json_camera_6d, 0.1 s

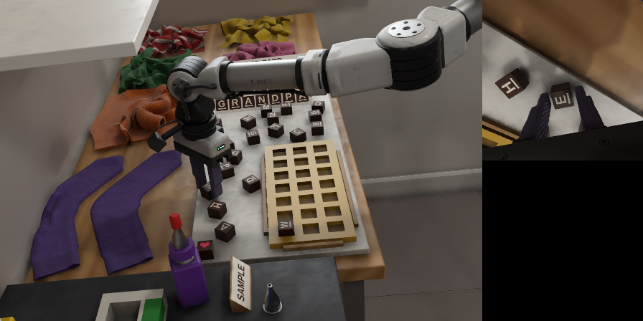R -61 49 1124, 12 84 53, -69 -31 65, 34. Camera 671, -12 -83 -54
{"arm": {"position": [-0.061, 0.049, 1.124], "rotation": [-0.712, 0.445, -0.543, -0.692, -0.314, 0.650], "gripper": 0.034}}

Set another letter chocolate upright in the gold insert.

{"arm": {"position": [-0.062, 0.049, 1.123], "rotation": [-0.712, 0.443, -0.544, -0.692, -0.312, 0.652], "gripper": 0.023}}
